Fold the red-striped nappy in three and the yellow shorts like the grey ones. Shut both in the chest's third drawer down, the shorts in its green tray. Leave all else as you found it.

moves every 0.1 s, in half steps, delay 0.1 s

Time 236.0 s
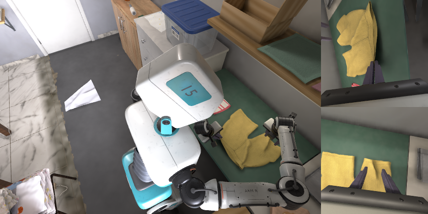C554 R649734354530594516549499413053e601663274 L584750367556580518429559462004e539668424

R505500503500502500500
hold
hold
hold
R502504500500500500503
R504508501500500500506
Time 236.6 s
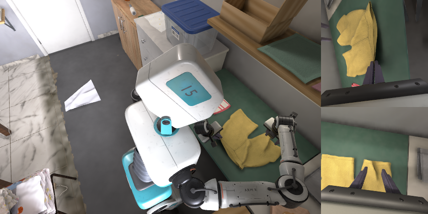C554 R650734355530594516547500412053e601663275 L584750367556580518429559462004e539668424

R507516505
R509522507500500500510
R511528509
R512528511500500500503
R509530509
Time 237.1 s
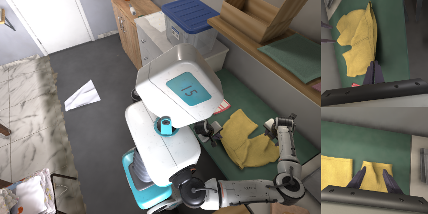C554 R653740357530594516547500412067e602666278 L584750367556580518429559462004e539668424

R509530507
R505532503e499510504
R502532502e498508502
R502530500
R500528500
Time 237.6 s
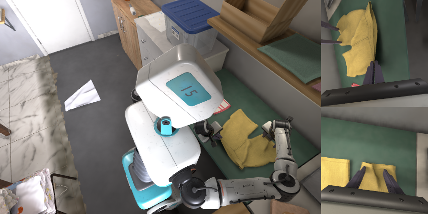C554 R654749358530594516547500412066e602670281 L583750367556580518429559462004e539668424

R498520500
R498512500500500500504
R500506500
hold
hold
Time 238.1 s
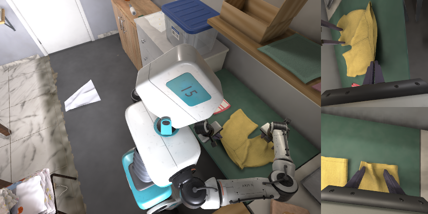C554 R654752358530594516547500412070e602672282 L584750367556580518429559462004e539668424

R500500498500500500505
R501500496
R505500493500500500505
R505502491
R505502491500500500504
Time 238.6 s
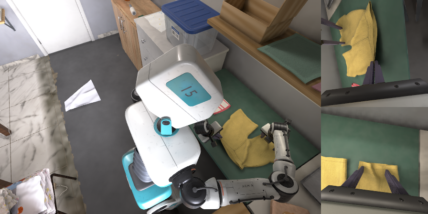C554 R655752357530594516547500412080e602672281 L583750367556580518429559462004e539668424

R505500491
R505500491500500500505
R505500493
R503502494500500500504
R505502491
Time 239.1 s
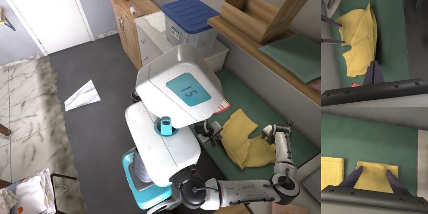C554 R656752355530594516547500412093e602672279 L583750367556580518429559462004e539668424

R505500491500500500505
R505500491
R503500494
R505502493
R505502491
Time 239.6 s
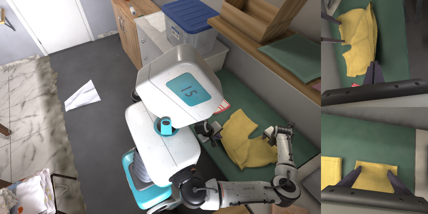C554 R657752353530594516547500412098e602673278 L583750367556580518429559462004e539668424

hold
hold
hold
R500494500
R500488500500500500497
R500476500
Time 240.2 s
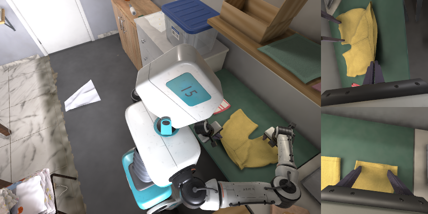C554 R657752352530594516547500412098e602673277 L584750367556580518429559462004e539668424

R500462502500500500490
R499450504500500500492e500472500
R493444511500500498489e498468500
R482450533502500498500e498472514
R471464552502500498492
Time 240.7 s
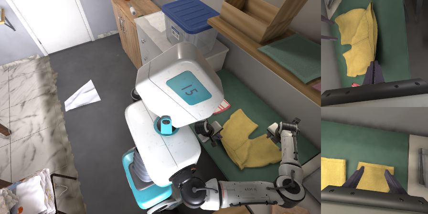C554 R657741353531594516547500412077e602667276 L584750367556580518429559462004e539668424

R468470563501500496500
R465476565501500496493
R463480568503500495500
R465484567503500495496e492490547
R465492567503500495500e489488552
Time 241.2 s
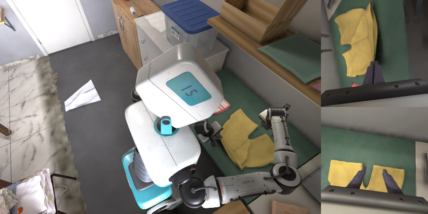C554 R649733368534593518547500412062e601663287 L584750367556580518429559462004e539668424

R463498570503500495496
R465500569501498496500
R465504569501498496500
R467508569503500495500
R469510569503500495496
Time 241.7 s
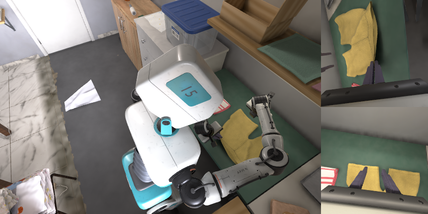C554 R639732387537591520547500412054e597663303 L583750367556580518429559462004e539668424

R471512565503500495500
R474512560e473510552
R478512547502500498500e474504548
R483512537
R491508523502500498500
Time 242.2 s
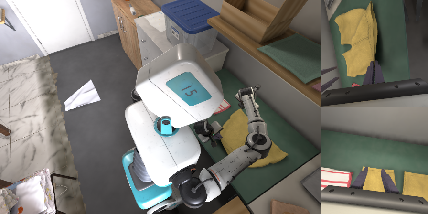C554 R630735406541589521547500412050e589665318 L584750367556580518429559462004e539668424

R496504515
R497502506
R498500502
hold
hold
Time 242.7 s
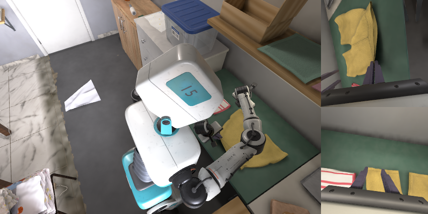C554 R629737410541588522547500412050e587667322 L584750367556580518429559462004e539668424

hold
R498502502
R497506506500500500496
R493512511
R492516513500500500493
R492520515
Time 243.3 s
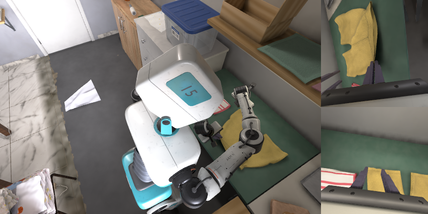C554 R628738411541588522547500412050e586668323 L584750367556580518429559462004e539668424

R492522515500500500493
R493526511
R497530506
R499530504
R498528502
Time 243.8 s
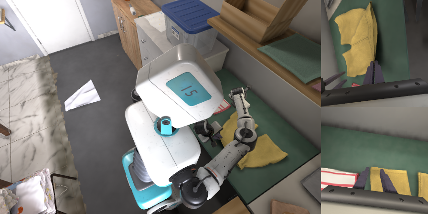C554 R626745414541588522547500412042e583672327 L584750367556580518429559462004e539668424

R500526500
R502524500
R500520500
R500512500
hold
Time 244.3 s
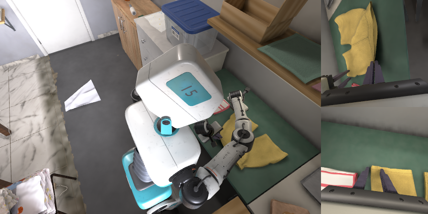C554 R626752415541588522547500412042e582677328 L584750367556580518429559462004e539668424

hold
R500500500500500500494
hold
hold
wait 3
R500500500500500500493
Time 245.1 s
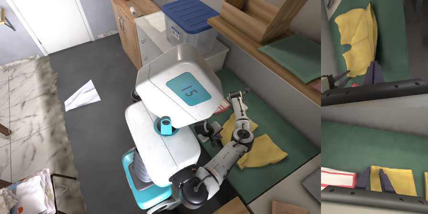C554 R626752415541588522547500412036e582677328 L584750367556580518429559462004e539668424

R502500498
R501500496500500500494
R503500495
R503502495500500500494
R501502496
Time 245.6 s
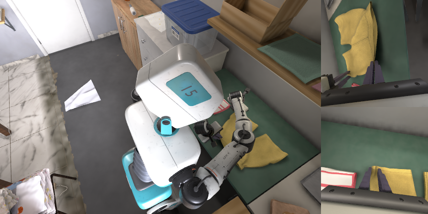C554 R626752414541588522547500412023e583677327 L584750367556580518429559462004e539668424

R501500496500500500494
R503500495
R503502495500500500496
R503502494
R501504494500500500495
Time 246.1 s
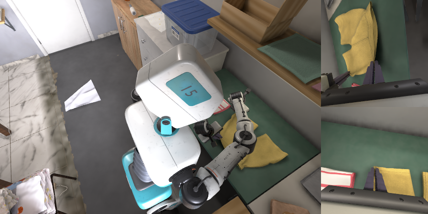C554 R627752413542588522547500412006e584677326 L583750367556580518429559462004e539668424

R503504495
R503504495
R503504494
hold
R502504498
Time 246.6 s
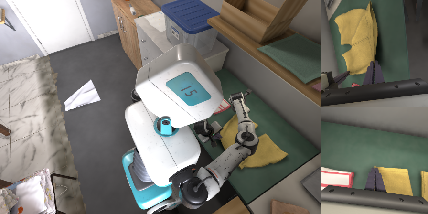C554 R628752411542588523547500412003e585676324 L583750367556580518429559462004e539668424

R502504498
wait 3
R502500498 L500498500500502500500
R502496498 L500496500502504500500
R502490498500498502500 L500492500506508501500
R502480498e507484489 L502490500510512501500
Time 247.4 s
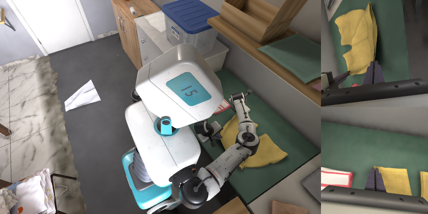C554 R628751411541588522547500412003e586676324 L583749367557580518428559464004e538667424

R503472495503498504500e510478486 L504486497512516500500
R501468496503498504500e512476484 L502482498514520502500
R505460491505498503500 L503478495516526502500
R506460487505496505500 L505478491519528503500
R508458485505496505500 L505476491521528503500
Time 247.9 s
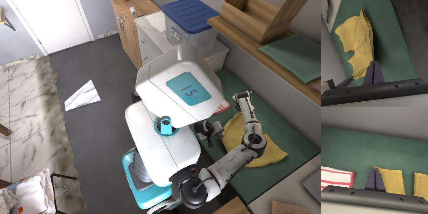C554 R629742409538589526549504413003e589670320 L584744366559578518422562487004e539661423

R508458485505498505500 L507478489521530503500
R510460483505498505500 L507480489521530503500
R511462480503496506500 L508478487520528501500
R515464474503496506500 L510478484522528501500
R518464469505496503500 L509480481523530503500
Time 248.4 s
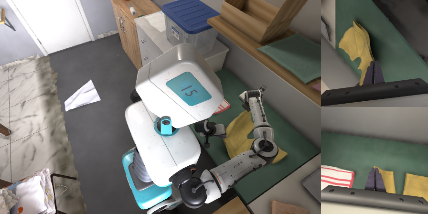C554 R632731404532589531552510415003e593666311 L586738363562576517422559522004e539653419

R519466465505498505500 L511482478521530503500
R519468463505498505500 L513482476521528503500e500468474
R519474463505496505500e514488456 L513484476521528503500
R521478461505496505500e512488456 L513486476521530503500
R523480461505498505500 L515490476521530503500
